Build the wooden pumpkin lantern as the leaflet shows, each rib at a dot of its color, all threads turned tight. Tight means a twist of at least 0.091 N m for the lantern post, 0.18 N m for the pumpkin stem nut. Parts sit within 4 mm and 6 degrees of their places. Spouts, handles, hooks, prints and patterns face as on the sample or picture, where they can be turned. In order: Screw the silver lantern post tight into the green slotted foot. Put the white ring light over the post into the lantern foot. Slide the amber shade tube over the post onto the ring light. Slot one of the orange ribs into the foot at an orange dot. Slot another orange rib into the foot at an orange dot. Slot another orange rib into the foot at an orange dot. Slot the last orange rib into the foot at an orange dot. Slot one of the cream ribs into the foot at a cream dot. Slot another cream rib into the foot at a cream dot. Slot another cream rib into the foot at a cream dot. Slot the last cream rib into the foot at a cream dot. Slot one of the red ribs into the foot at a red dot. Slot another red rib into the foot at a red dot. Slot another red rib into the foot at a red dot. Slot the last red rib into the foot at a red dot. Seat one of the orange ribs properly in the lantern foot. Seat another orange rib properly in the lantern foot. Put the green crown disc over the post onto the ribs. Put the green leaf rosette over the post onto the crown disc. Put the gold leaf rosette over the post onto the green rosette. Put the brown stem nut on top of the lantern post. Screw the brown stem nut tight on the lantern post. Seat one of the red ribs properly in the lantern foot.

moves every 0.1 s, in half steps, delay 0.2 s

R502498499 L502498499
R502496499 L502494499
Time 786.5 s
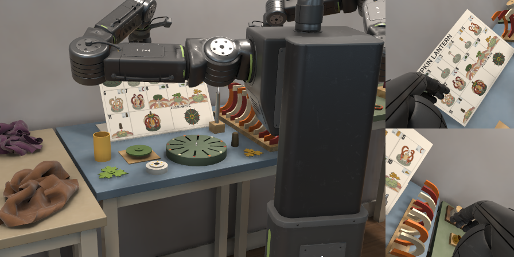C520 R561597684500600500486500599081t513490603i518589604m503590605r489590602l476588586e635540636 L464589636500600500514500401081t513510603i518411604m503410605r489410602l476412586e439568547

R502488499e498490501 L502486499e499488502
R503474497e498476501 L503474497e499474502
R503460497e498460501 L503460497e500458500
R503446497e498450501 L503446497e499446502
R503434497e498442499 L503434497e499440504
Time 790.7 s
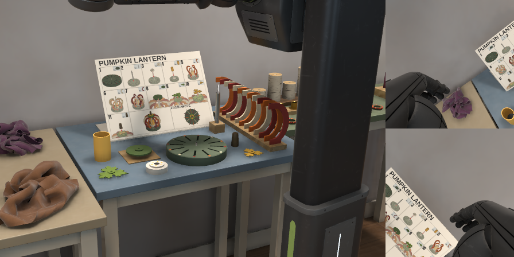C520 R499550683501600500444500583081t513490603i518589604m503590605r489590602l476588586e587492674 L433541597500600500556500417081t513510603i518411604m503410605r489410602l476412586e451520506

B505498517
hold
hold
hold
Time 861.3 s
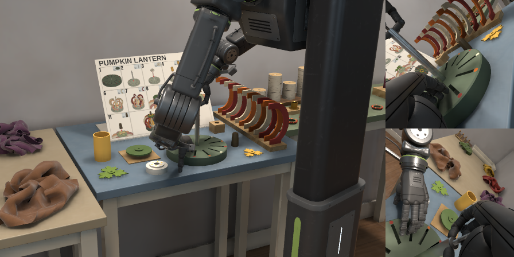C520 R505628643500600500406500466005t512527589i516552590m505538553r491535547l482535543e586551682 L496663617510595528467530410081t513511603i518410604m503410605r489410602l476412586e491590522

R503508505502510499500t507520488r500501500
R503508505502510499500
R503508505502510501500
R503508505500514500500
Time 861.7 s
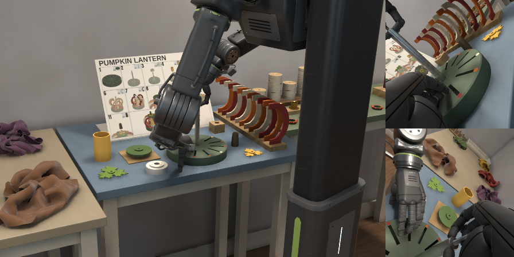C520 R505628643500600500404500472005t511527589i516551590m505538553r491535547l482535543e588554681 L496663617510595528467530410081t513511603i518410604m503410605r489410602l476412586e491590522

R503508505502518501500
R503508505502518501500
R503508505502516501500t509521487 Lm501518502
R503508505502514499500
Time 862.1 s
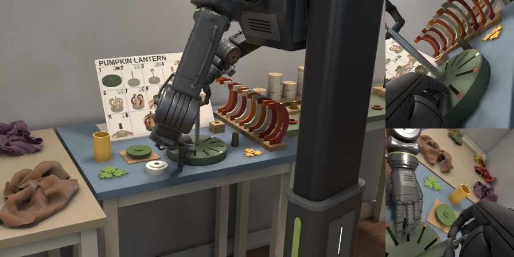C520 R505628643500600500402500478005t511527589i516551590m505538553r491536547l482535543e589555680 L496663617510595528467530410081t513511603i518410604m503410605r489410602l476412586e491590522

hold
R504508501501510498500
R504508501500510500500
R504508501500514500500
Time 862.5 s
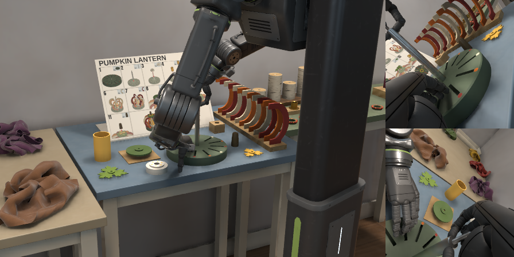C520 R505628643500600500401500484005t512527589i516551590m505538553r491536547l482535543e590558679 L496663617510595528467530410081t513511603i518410604m504410605r489410602l476412586e491590522

R504508501500518500500 Lm500518502
R504508501500522500500
R504508501500524500500
R504508501500520500500
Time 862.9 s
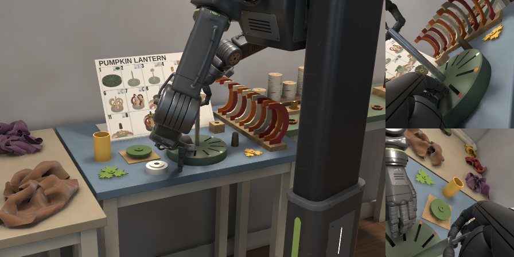C520 R505629643500600500400500491005t512528589i516551590m505538553r491536547l482535543e591559679 L496663617510595528467530410081t513511603i518410604m504410605r489410602l476412586e491590522

R504508501501516498500
R504508501501512498500
R504508501500512500500
R504508501500510500500e501506496
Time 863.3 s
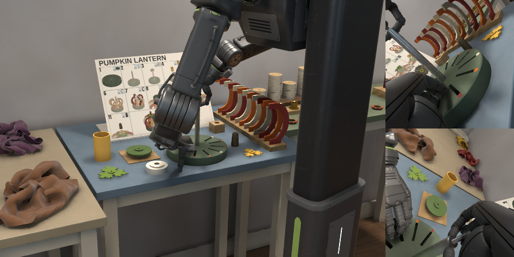C520 R505629644500600500400500500005t512528589i516551590m505538553r491536547l482535543e593562677 L496663617510595528467530410081t513511603i518410604m504410605r489410602l476412586e491590522

R504508501500510500500
R504508501500514500500
R504508499501518498500
R504508499501518498500t509521488
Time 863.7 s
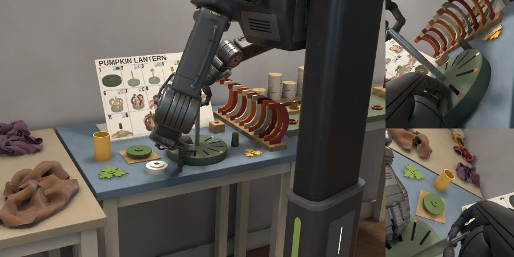C520 R505629644500600500400500505005t512528589i516551590m505538553r491536547l482535543e593563676 L496663617510595528467530410081t513511603i518410604m504410605r489410602l476412586e491590522

R504508499501514498500
R504508499500512500500
R502508499500510500500
R502506499500510500500 Lm499518503
